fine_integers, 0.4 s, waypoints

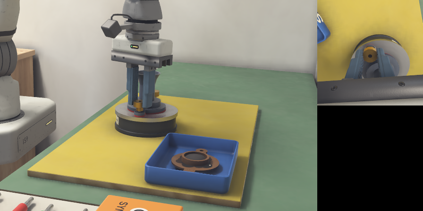R 510 -243 85, 0 0 -100, -92 38 0, 23. Camera 694 -1129 325, -16 95 -27, 98 18 4
50998,-24282,8479,17429,-26115,61,2317

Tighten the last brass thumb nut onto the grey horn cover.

50984,-24289,8507,12255,-28931,66,3817
